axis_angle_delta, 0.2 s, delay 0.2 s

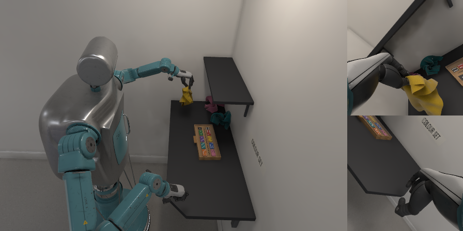R 402 -216 73, 0 0 -100, 97 25 0, 23, tips 16 21 106, 16 73 108, 6 44 74. L 479 483 255, 28 7 -96, -93 -24 -29, 0, tips 10 -39 124, 21 -47 125, 4 -52 126. Base. Camera 384 -734 961, 0 79 -61, 100 2 3

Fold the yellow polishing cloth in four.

right position: 0.0 0.0 0.0; gripper: 2.3; thumb: 0.0 0.0 0.0; index: 0.0 0.0 0.0; middle: 0.0 0.0 0.0
left position: 0.4 -4.1 5.3; rotation: 0.19 -0.70 -0.69 5.4; thumb: 1.0 -4.3 -2.4; index: -0.4 2.6 -1.6; middle: 0.1 1.6 -0.9
base: 0.0 0.0 0.0
